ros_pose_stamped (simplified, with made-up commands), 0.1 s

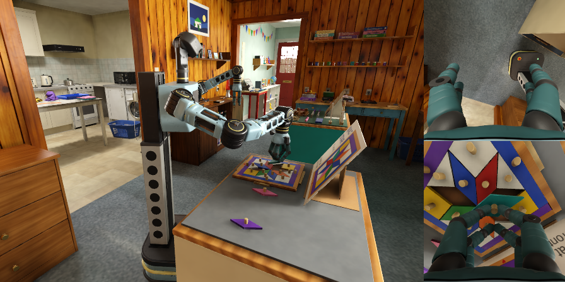R 541 -146 77, -1 0 -100, 92 39 -1, 7, tips 19 -11 130, 19 12 130, -19 5 129, -19 -7 128. L 355 451 260, 0 0 -100, 0 -100 0, 112, tips 19 66 131, 19 -66 131, -19 -66 131, -19 66 131. Base. Camera 274 -1193 504, -6 95 -31, 100 6 0
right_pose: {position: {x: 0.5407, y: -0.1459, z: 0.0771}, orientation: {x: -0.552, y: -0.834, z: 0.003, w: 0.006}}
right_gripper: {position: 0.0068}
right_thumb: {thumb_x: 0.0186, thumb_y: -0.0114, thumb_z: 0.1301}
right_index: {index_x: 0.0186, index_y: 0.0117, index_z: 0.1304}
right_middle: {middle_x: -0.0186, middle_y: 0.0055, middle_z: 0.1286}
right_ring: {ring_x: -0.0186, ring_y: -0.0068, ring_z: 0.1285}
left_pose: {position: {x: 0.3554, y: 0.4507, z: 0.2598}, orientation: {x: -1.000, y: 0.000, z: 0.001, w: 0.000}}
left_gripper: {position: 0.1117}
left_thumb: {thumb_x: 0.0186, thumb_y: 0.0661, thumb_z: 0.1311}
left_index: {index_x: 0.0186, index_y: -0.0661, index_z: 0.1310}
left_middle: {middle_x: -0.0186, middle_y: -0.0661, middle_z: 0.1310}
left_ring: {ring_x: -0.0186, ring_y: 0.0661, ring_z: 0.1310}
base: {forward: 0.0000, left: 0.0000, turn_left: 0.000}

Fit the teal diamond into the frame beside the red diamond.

right_pose: {position: {x: 0.5510, y: -0.1375, z: 0.0695}, orientation: {x: -0.532, y: -0.847, z: -0.001, w: -0.003}}
right_gripper: {position: 0.0000}
right_thumb: {thumb_x: 0.0186, thumb_y: -0.0044, thumb_z: 0.1270}
right_index: {index_x: 0.0186, index_y: 0.0002, index_z: 0.1251}
right_middle: {middle_x: -0.0186, middle_y: -0.0001, middle_z: 0.1251}
right_ring: {ring_x: -0.0186, ring_y: -0.0006, ring_z: 0.1257}
left_pose: {position: {x: 0.3553, y: 0.4506, z: 0.2598}, orientation: {x: -1.000, y: 0.000, z: 0.001, w: 0.000}}
base: {forward: 0.0001, left: 0.0000, turn_left: 0.000}
